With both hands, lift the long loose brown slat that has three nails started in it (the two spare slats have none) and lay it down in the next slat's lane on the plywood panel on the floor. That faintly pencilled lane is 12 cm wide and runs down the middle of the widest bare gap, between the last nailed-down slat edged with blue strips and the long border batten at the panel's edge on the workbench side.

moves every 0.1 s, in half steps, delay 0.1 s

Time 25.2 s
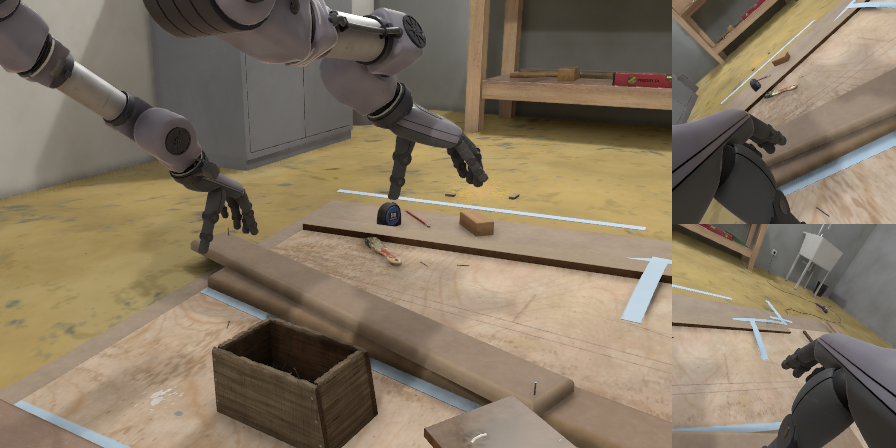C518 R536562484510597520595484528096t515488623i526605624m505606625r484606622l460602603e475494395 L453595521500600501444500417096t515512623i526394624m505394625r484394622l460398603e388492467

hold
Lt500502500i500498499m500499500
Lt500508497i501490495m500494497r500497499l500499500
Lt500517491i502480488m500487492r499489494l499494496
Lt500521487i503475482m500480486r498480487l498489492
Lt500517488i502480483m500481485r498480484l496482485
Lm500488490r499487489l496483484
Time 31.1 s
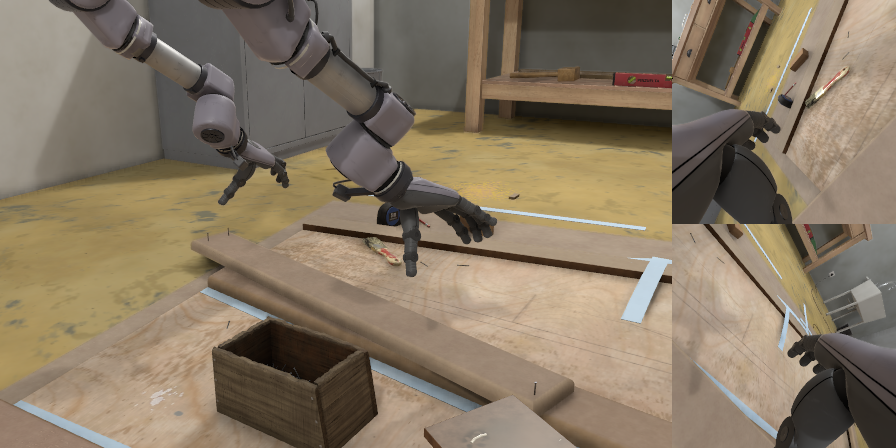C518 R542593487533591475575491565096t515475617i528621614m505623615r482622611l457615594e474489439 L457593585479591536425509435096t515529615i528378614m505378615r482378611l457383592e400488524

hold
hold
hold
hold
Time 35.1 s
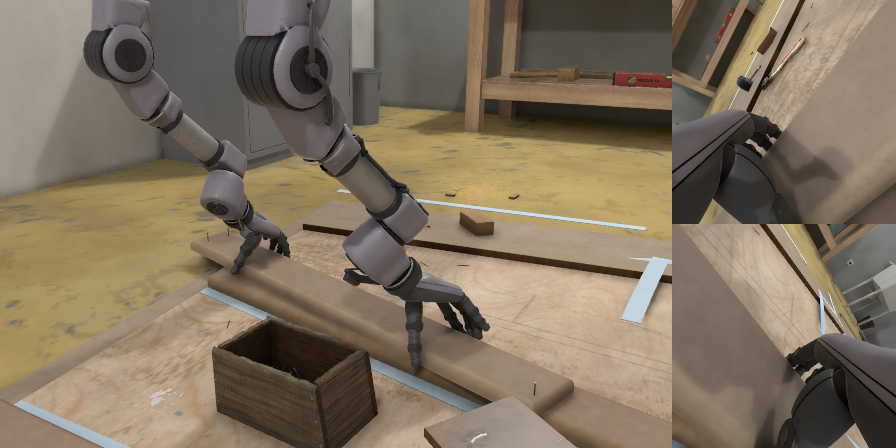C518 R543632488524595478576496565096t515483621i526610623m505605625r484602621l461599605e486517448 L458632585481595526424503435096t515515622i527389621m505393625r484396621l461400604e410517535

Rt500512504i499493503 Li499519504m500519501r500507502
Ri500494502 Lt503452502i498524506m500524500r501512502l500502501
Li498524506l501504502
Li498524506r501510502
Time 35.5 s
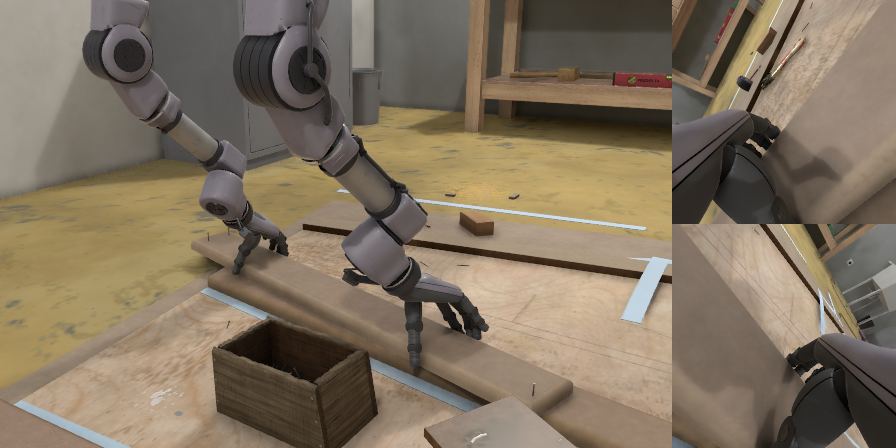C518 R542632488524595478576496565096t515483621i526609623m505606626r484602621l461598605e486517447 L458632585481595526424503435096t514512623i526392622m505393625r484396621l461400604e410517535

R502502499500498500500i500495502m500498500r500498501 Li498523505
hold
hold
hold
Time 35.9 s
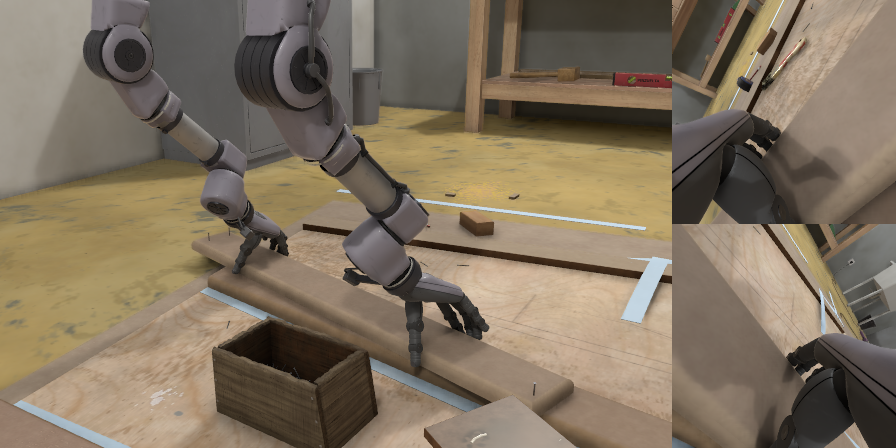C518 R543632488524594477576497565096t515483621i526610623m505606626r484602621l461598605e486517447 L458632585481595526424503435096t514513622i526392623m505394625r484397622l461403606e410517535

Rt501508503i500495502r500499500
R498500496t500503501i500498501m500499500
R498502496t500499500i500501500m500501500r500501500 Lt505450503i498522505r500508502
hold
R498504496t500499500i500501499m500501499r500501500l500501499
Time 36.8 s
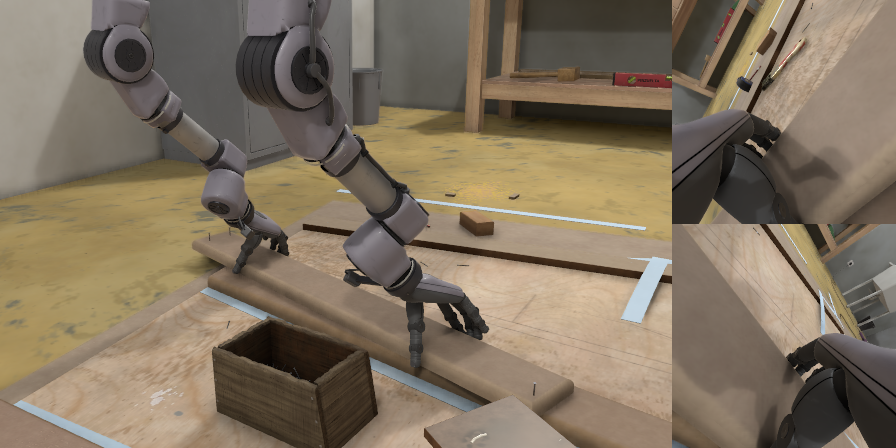C518 R543632488524595478575496566096t514480620i526609623m505604625r484601621l462594607e486517448 L458632586481595526424503435096t514513623i526392623m505394625r484397622l461403606e410517535

Rt501508502i500501498m500508497l498510495
Ri500501498 Lt506450503i498522505r500508501
Rt502508503i500500499m500503499r500501500
Ri500498500
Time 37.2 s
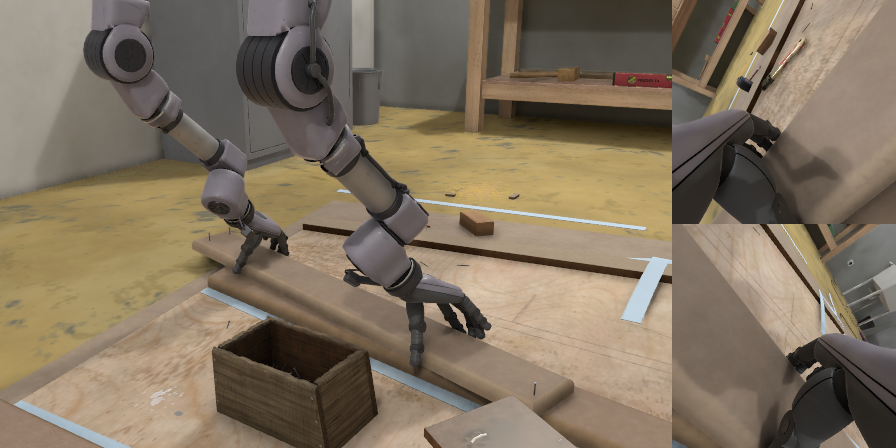C518 R543633488524595478575496566096t513480618i527612622m505612622r484608621l460603603e486517448 L458632586481595526424503435096t514513623i526392623m505394625r484397622l461403606e410517535

hold
Li498522505r500508502
Rt502503500i500497500 Lt506450503i498522505r500508502
Rt501501500i500497500 Li498522505m499523501r500508502
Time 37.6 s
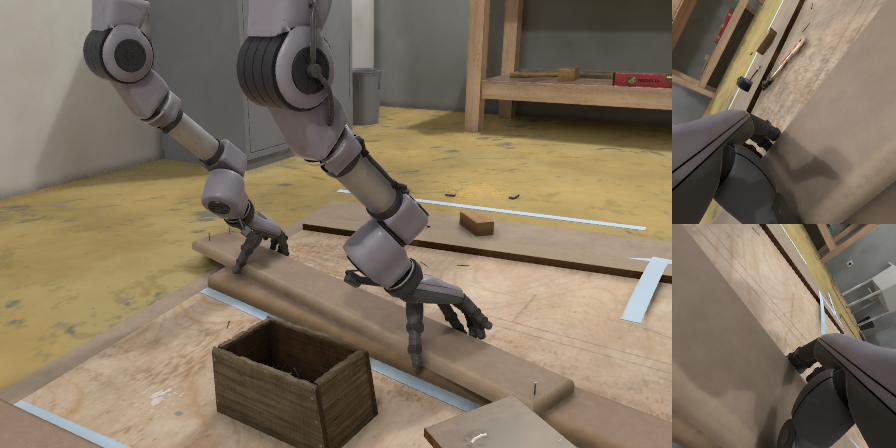C518 R543633488524595479575495566096t515485621i527611622m505612622r484608621l460604602e486518448 L458632586481595526424503435096t514513623i526392623m505394625r484397622l461403606e409517535

Ri500497500 Li498522505m499523501r499508502
Rt500501500i500497500 Lt506451503i498522505m499523501r499508501
Li498521505m499523500r499508501
Lm499523500r499507501
Lm499523500r499508501
Lt506451503m499523500r499508502
Lm499523500r499508502
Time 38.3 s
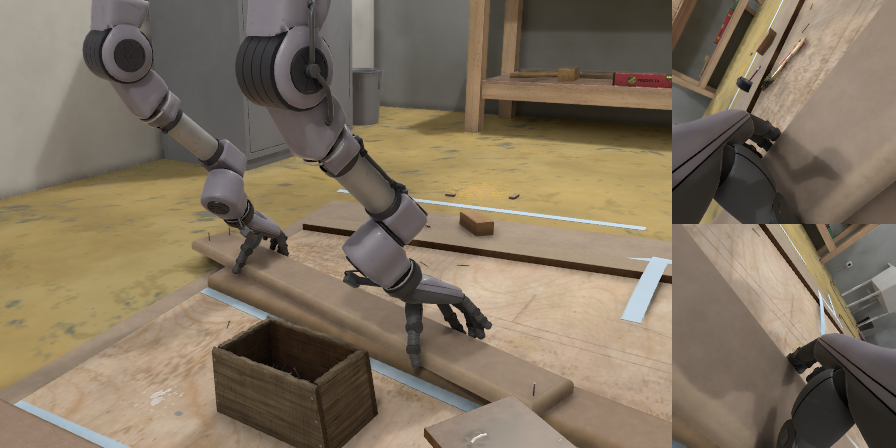C518 R543633488525595479575495566096t515484620i526610622m505612622r484608621l460604602e486517448 L458632586481595526424503435096t515513623i526392623m505394625r484397622l461403606e409517535

Lm499523500r499508502
Lm499523500r499508501
Lm499523500r499508501
Rt499502501i501502499 Lm499523500r499508501
R499502498t500501500i500499500 Lm499523500r499508502
Rt500499500i500501500 Lm499523500r499508502
R499500498499500503500t500499499m500501499r500501499l500501499 Li499521504m499523500r499508502
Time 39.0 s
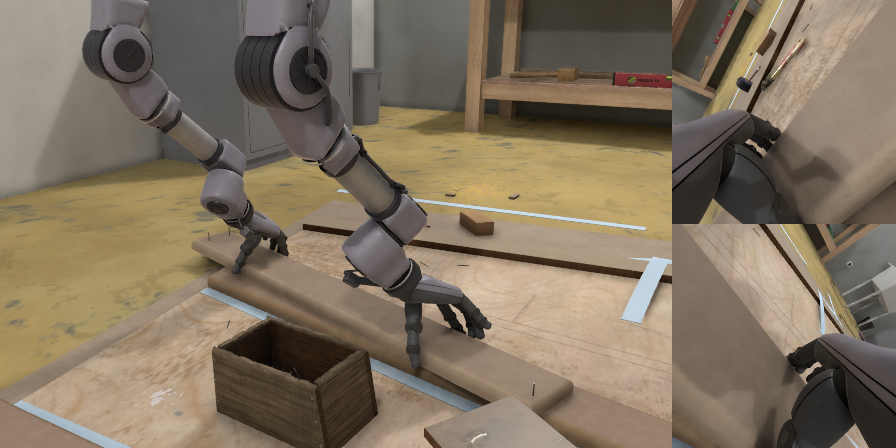C518 R543632488524595478575496566096t515483620i526610622m505612622r484608621l460604602e486517448 L458632586481595526424503435096t515513623i526392623m505394625r484397622l461403606e409517535

R498500496502500504500t500499499i500502499m500502499r500502499 Lt507451503m499523500r499508501
R498500496502500506500t500498499m500502499l499503498 Li499520504m499523500r499508501
R498500496503500507500t500496499i501505497m500504498r500504498l499505497 Lm499524500r499508501
R498500496505502507500t500492497i501507494m500507495r499508495l498510492 Lt506451503m499524500r499508502
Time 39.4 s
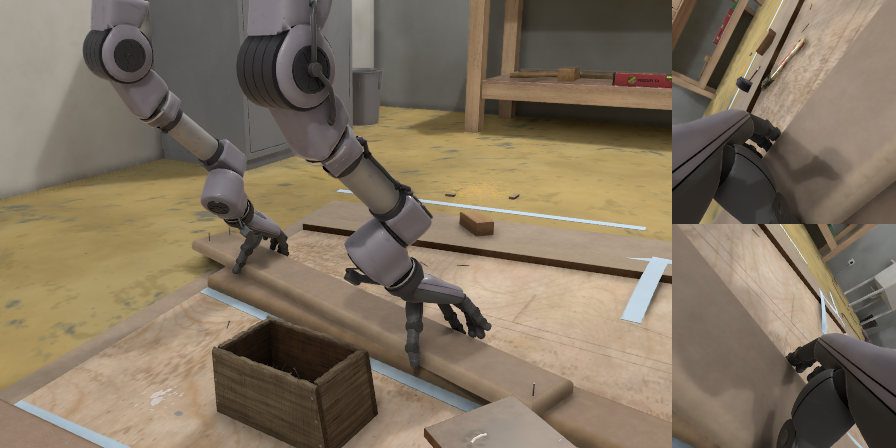C518 R543632488521596480575497566096t515481619i527611622m505614621r484610620l460605601e487517445 L458632586481595526424503435096t515513623i526393623m505394625r484397622l461403606e409517535

Rt500499500i500503498m500498501r500497501l500501500 Lm499524500r499508502
R498500496503500501500t500506503i499493503m500495503l502492505 Lm499524500r499508502
R499502498t500504501i500497501m500496503r501495503 Lm499524500r499508502
Rm500496503r500495502 Lm499524500r499508501
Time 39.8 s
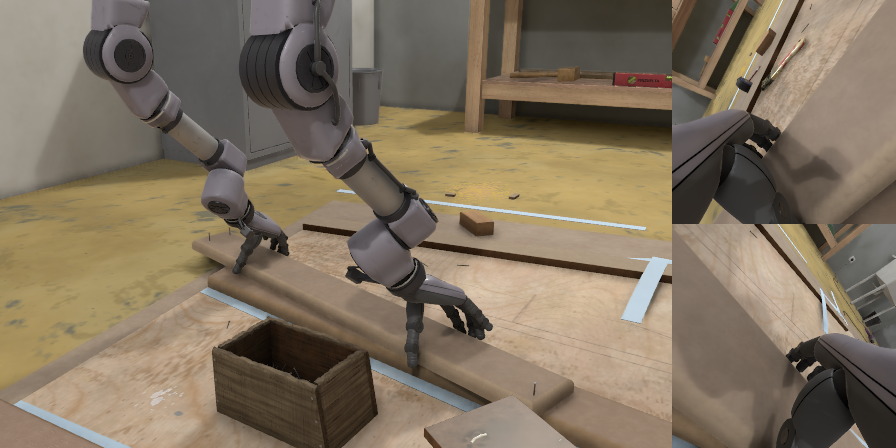C518 R543632488519596482576497565096t515482620i527611622m505613622r484608621l460601604e488517444 L458632586481595526424503435096t515513623i526393623m505394625r484397622l461403606e409517535

Rt500500499m500495503r500495501 Lt506452503i499519504m499524500r499508501
Rt500503502r500499500l501497502 Li499519504m499524500r499508501
Ri500501500m500494502r500501500l501496502 Li499519504m499524500r499508502
Rt500503502m500495501 Li499519504m499524500r499509502
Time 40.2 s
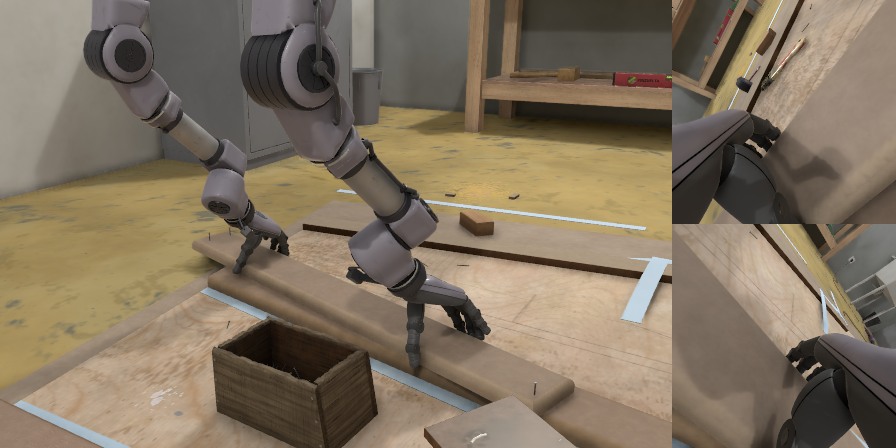C518 R543632488520596482576497565096t515483621i527613620m505608624r484608621l461597606e488517445 L458632586481595526424503435096t515513623i526393623m505394625r484397622l461403606e409517535

Rt500505503i500501500m500499500r500501500l501498501 Li499519504m499524500r499509502
Rt500505502l501496502 Li499519504m499524500r499508502
Rt500505502 Li499519504m499524500r499508502
Rt500515503i499491503m500494501r500497501l499506497 Li499519504m499524500r499508501
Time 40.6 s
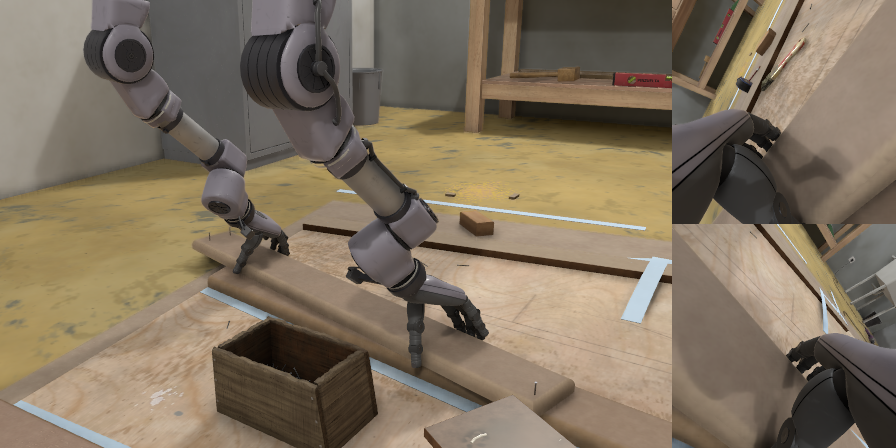C518 R543632488519596482576497565096t515487623i527614620m505610624r484609621l462593608e488517445 L458632586481595526424503435096t516513623i526393623m505394625r484397622l461403606e410517535

Rt501531504i499482505m500487502r500494502 Lt505452503i499519504m499524500r499508501
Rt502545501i498476506m500482502r501492502 Li499519504m499524500r499508501
Ri499478505m500482502r501491502 Li499519504m499524500r499508502
Rt502547502i498473507m500477502l500499501 Li499519504m499524500r499509502
